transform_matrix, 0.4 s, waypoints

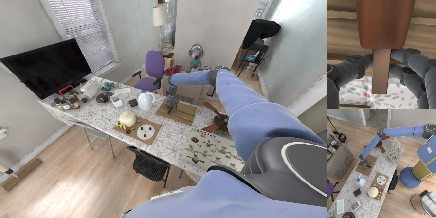R 882 -441 818, -5 5 -100, -72 -69 0, 22, tips 0 -23 176, 15 21 178, -15 21 178. Base. Head -23 46. Camera 133 -39 1699, 64 -27 -72, -39 -92 0
matrix: 0.693 -0.719 -0.049 0.882 -0.717 -0.695 0.050 -0.441 -0.070 0.000 -0.998 0.818; gripper: 0.022; thumb: 0.000 -0.023 0.176; index: 0.015 0.021 0.178; middle: -0.015 0.021 0.178
base: 0.000 0.000 0.000
head: -0.399 0.799

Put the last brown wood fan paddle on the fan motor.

matrix: 0.693 -0.719 -0.049 0.883 -0.717 -0.695 0.049 -0.442 -0.069 0.002 -0.998 0.830; gripper: 0.007; thumb: 0.000 0.001 0.166; index: 0.015 0.004 0.171; middle: -0.015 0.003 0.171
head: -0.397 0.799
